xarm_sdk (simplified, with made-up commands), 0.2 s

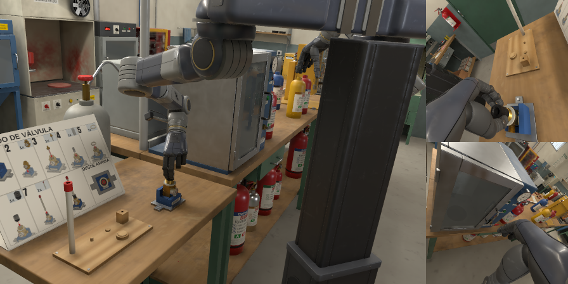R 499 -320 454, 0 0 -100, 100 0 0, 96, tips 15 -12 123, 21 106 124, 4 106 125, -13 107 122, -28 104 102. L 441 212 115, 0 0 -100, 94 -35 0, 19, tips 19 -29 124, 24 -62 125, 6 -63 125, -10 -43 56, -22 -42 51. Base. Camera -598 495 596, 88 -36 -32, -36 -93 8
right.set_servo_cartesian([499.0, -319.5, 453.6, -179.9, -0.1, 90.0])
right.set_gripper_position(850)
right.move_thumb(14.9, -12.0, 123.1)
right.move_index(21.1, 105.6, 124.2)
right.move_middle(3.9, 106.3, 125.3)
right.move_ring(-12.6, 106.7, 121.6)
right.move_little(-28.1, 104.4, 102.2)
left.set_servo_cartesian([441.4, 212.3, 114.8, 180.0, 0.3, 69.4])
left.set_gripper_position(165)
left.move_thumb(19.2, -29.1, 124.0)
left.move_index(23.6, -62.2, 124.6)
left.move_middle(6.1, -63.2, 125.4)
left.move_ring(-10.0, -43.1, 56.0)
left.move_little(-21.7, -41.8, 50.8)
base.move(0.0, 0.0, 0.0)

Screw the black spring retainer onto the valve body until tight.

right.set_servo_cartesian([498.8, -319.7, 453.6, -179.9, -0.1, 90.0])
left.set_servo_cartesian([441.4, 211.6, 115.2, 179.7, 0.0, 67.1])
left.set_gripper_position(34)
left.move_thumb(8.5, -48.0, 117.0)
left.move_index(23.0, -55.4, 122.6)
left.move_middle(5.5, -53.8, 121.1)
left.move_ring(-10.3, -42.9, 55.8)
left.move_little(-21.2, -41.3, 51.6)
